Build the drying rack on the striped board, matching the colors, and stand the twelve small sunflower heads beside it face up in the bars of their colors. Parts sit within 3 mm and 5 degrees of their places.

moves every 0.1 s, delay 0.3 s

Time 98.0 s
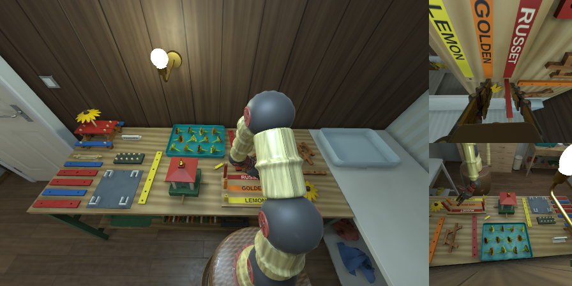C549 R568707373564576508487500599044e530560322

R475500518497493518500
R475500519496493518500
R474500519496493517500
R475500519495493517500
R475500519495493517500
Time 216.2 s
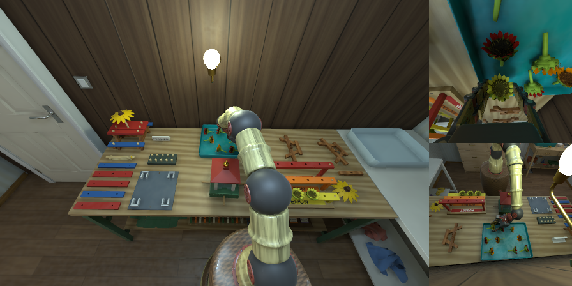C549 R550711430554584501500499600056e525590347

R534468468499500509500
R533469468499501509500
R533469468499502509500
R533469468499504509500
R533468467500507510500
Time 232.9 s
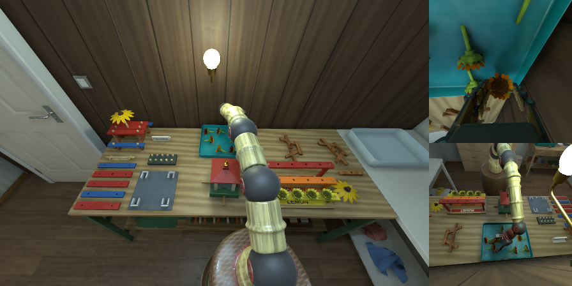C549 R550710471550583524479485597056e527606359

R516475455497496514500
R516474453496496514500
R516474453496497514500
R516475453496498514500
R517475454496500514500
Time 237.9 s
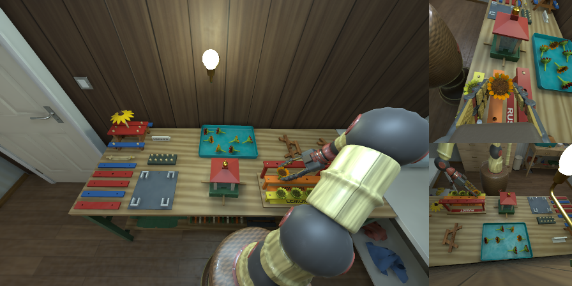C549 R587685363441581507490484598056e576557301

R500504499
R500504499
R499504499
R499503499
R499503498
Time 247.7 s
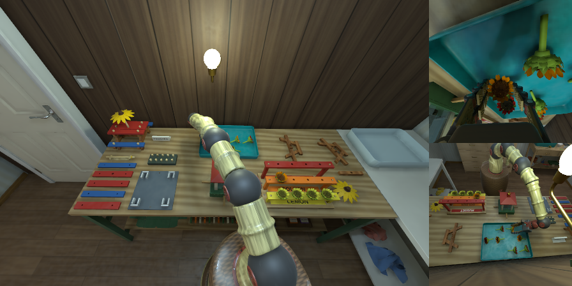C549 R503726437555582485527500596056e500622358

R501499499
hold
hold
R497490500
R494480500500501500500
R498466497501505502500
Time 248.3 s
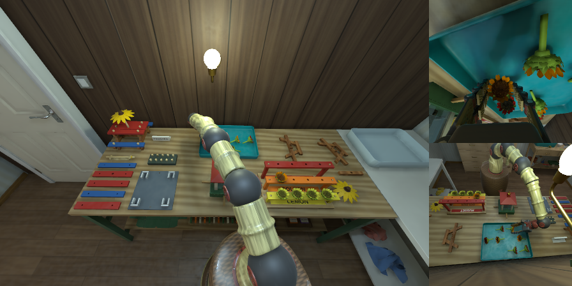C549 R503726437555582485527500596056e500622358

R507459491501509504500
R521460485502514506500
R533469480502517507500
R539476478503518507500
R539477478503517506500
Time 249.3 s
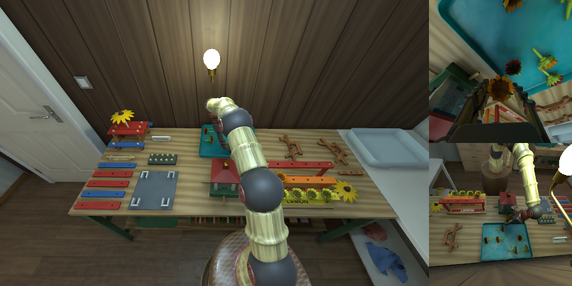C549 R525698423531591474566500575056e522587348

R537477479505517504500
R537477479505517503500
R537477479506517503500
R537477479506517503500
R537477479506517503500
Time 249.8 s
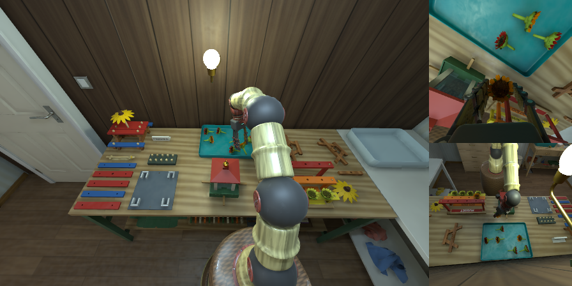C549 R543688413516596476585500553056e537570335

R536477478506517502500
R536477478507517501500
R536477479507517501500
R536477479507517501500
R537477479507517500500
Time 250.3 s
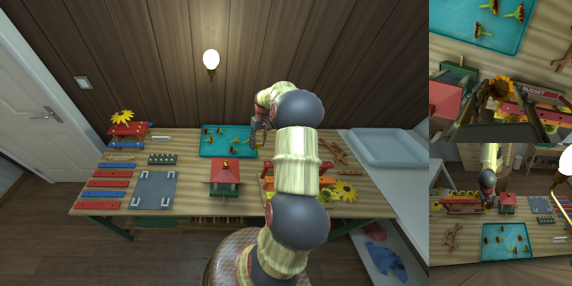C549 R565676402503599486598500520056e547558319

R537477479507517499500
R537477479506517499500
R537477479506517498500
R537477479506517498500
R537477478507517497500
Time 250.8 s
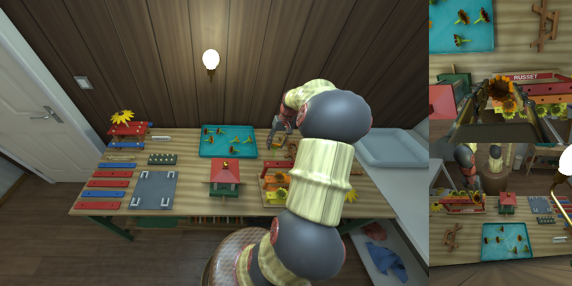C549 R585664392499600500599501488056e553549303

R537477478507517497500
R536478479506517497500
R535480480506517496500
R535482481506517495500
R533485481505517495500
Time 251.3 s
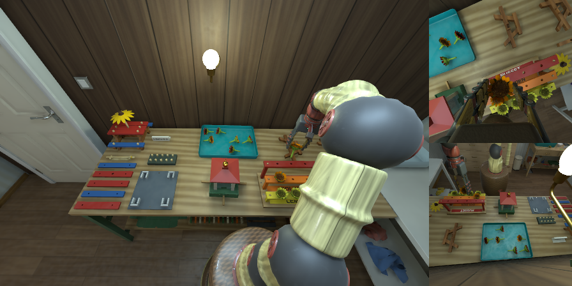C549 R603654382504599511592501460056e553544289

R531488482505517495500
R529492483505518495500
R528494483505518494500
R526498485505517494500
R524501486505517494500
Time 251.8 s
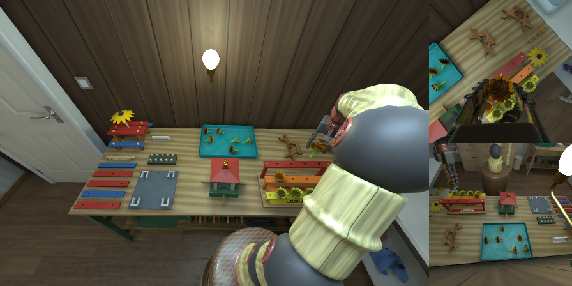C549 R623646372518597519572500430056e552542281

R522506487504517493500
R520510488503517493500
R517514490503517493500
R514519491503517492500
R511525492502517492500
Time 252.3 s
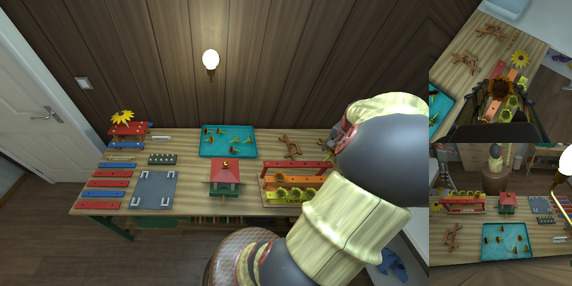C549 R637649366534592518546500411056e552543279

R508530494502517493500
R505534497502516493500
R502537497501515493500
R500534498500513494500
R499529499500509495500
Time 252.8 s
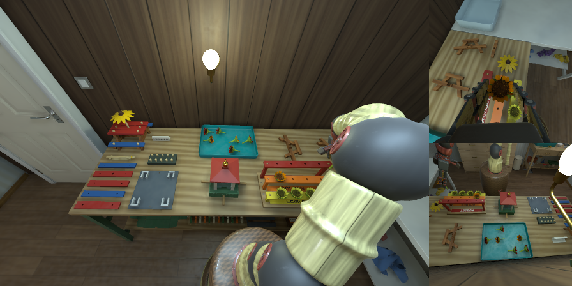C549 R643661363549587509518500402056e555549285

R498521499500505497500
R498514498
R499507498501501500500
R499503499
hold
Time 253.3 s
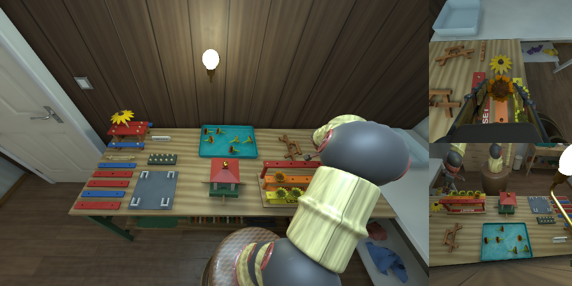C549 R643677362557582500500499400056e558557292

hold
hold
hold
hold
hold
R498498498
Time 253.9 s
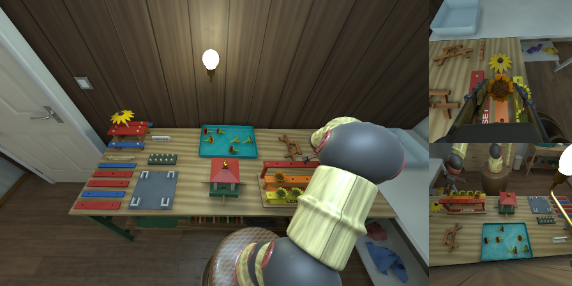C549 R643679362557582500500500400056e558557292

hold
R498498499
hold
hold
hold
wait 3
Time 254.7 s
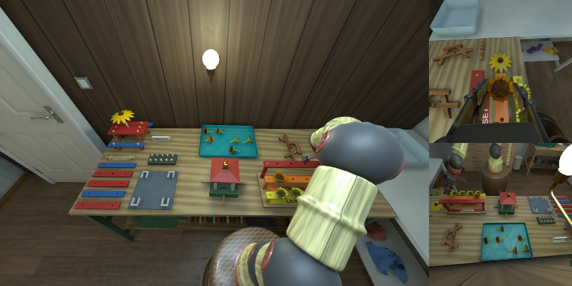C549 R643679362557582500500500400056e558557292

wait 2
R499500498
R499502499
R499503499
R499502499
R499502499500500500500
R499502499
R499503499
R499504499
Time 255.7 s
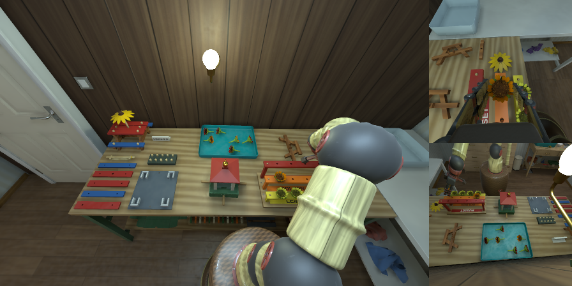C549 R642681362557582500500500400056e558558293

R499504499
R499504499
R499504499
R500504498
R500504498
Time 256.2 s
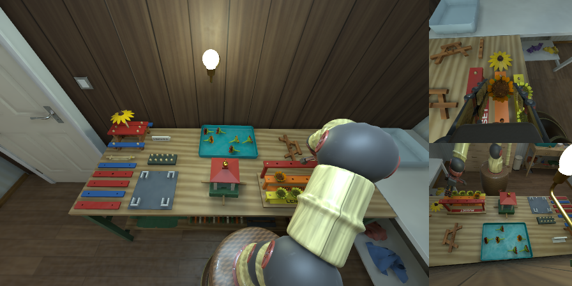C549 R642684362556583500500500400056e559560294

R499504498
R499504499
R499504499
R499504499
R500503498
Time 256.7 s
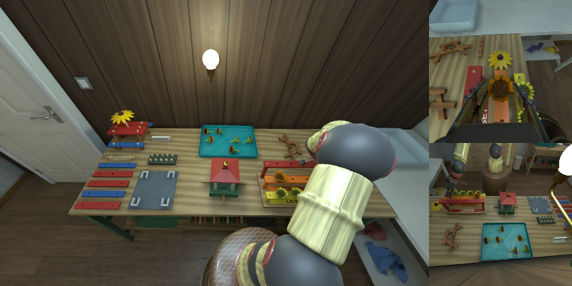C549 R642687362556583500500500400056e560561296

R500503498
R499503499500500500500
R499504499
R500504499
R500504499
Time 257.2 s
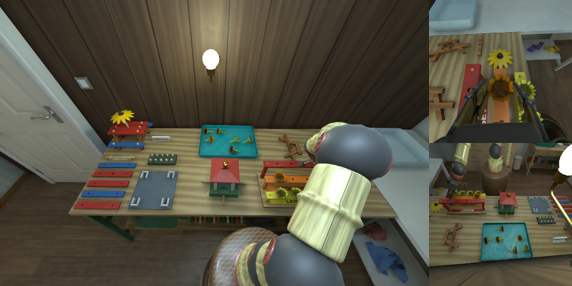C549 R642690362556583500500500400056e561563297

R499503499
R499504499
R499504498
Re498512497
Re497511496
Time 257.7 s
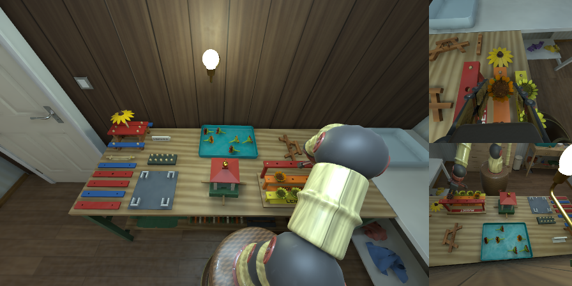C549 R642693362556583500500500400056e561564298

R499498499
hold
hold
hold
R500498499500500500510
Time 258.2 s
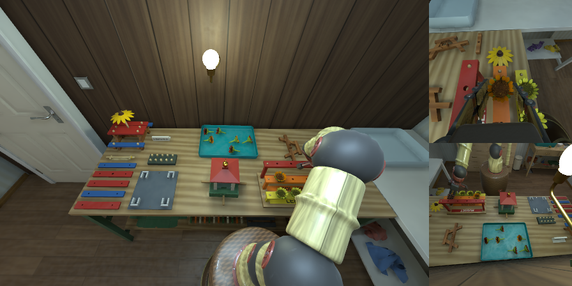C549 R642694362556583500500500400056e561566297

R499498498500500500509
hold
hold
R500498499
hold
hold
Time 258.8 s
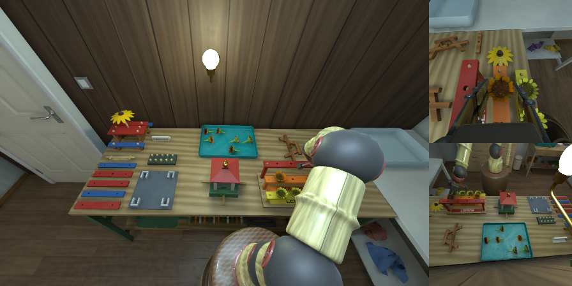C549 R642694362556583499500499400056e561566297

hold
R498495499
R495486499
R491475500500500501505
R484463503500499502500
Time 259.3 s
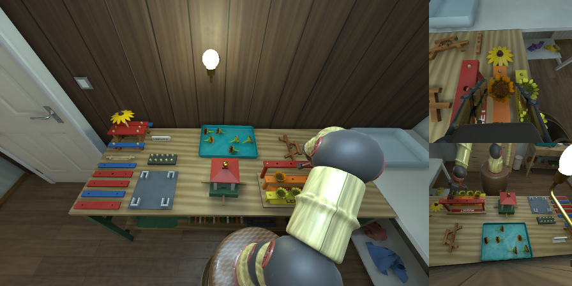C549 R642693362556583499500499400065e561566297

R477461510501499504500
R470468523501498508500
R466481534501496513500
R465491541501495515500
R464496543501495516500
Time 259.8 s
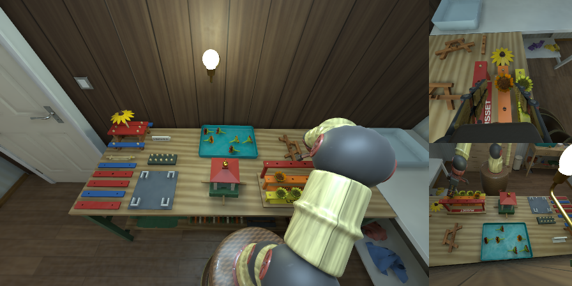C548 R632678368551586502502501400067e555557293

R463499542501496516500
R463500541501496516500
R463502541501495516500
R463504542502495516500
R463506542502496516500
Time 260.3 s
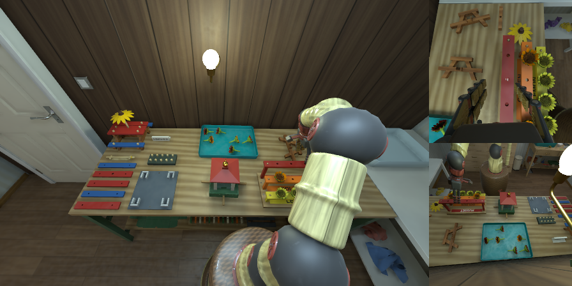C549 R611676392523597506510503401070e557556303

R463508542501496516500
R464509542500496516500
R464511541501496516500
R464513540501497516500
R464515539500497516500
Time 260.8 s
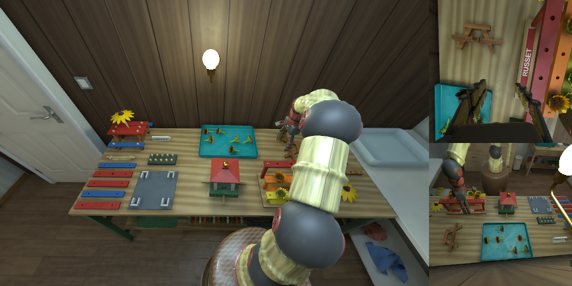C549 R592681415494600506516507402070e561564319

R465516540500497515500
R465518540500497515500
R466520539500497515500
R466522537500497515500
R467522536499498514500
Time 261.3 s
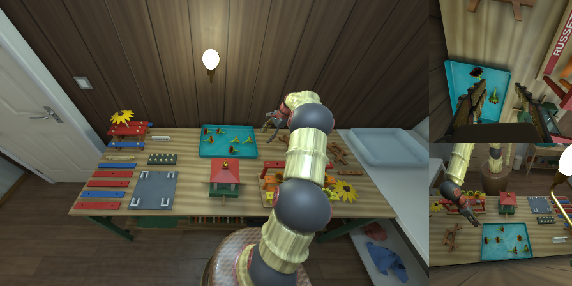C549 R575688434470595504519510402070e564581338

R468523534499498514500
R470527530500498512500
R473531524500499510500
R478529515500500507500
R485525507500500504500
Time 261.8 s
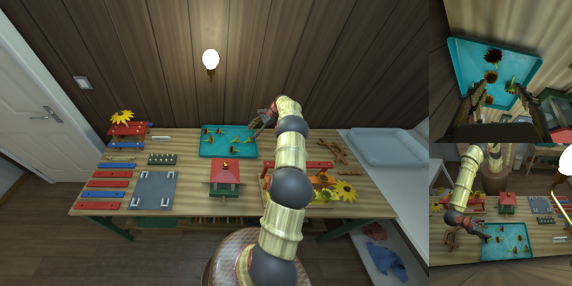C549 R558701453448585499521512403070e566609356

R491518501
R495512499
R497506498
R498502498
hold
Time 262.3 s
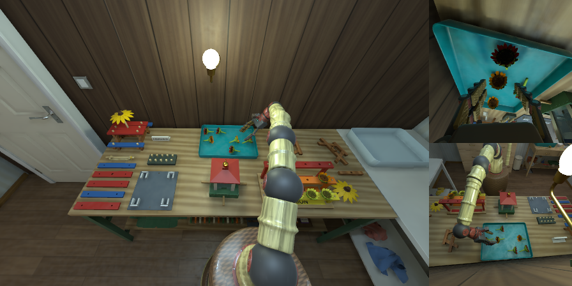C549 R551714457442582498521512403070e565623361

hold
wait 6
R498499499502499500497
R497499499503498501500
R496500499504497501500
R496501499504497500500
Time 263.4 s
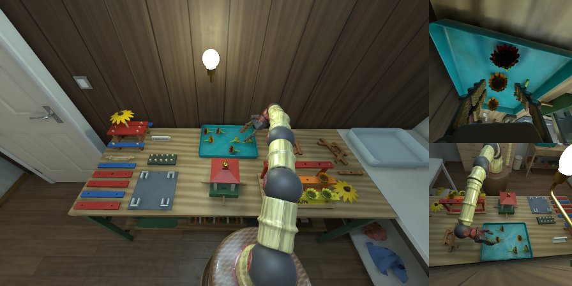C549 R550715458442582499521514403070e565623361

R495502499505497500500
R494503499505496501500
R492504499504496501500
R490507499504497501500
R487512499503498501500
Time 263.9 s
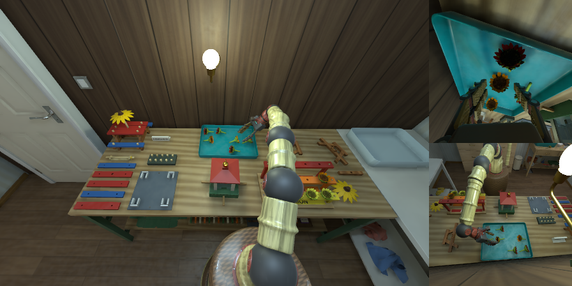C549 R548717458441581502527522406067e564623361

R486516499
R488514500501500500500
R491509499
R495503498
R497500498
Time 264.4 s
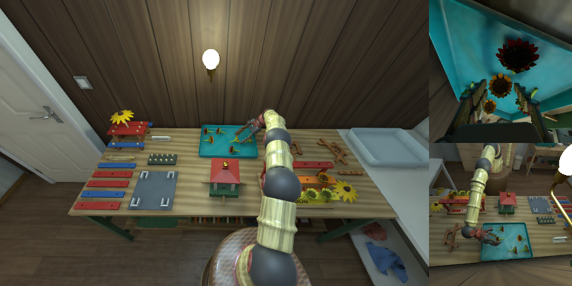C549 R542724459440580503530526408067e562627362

hold
R499498498500500500486
hold
hold
R499498498
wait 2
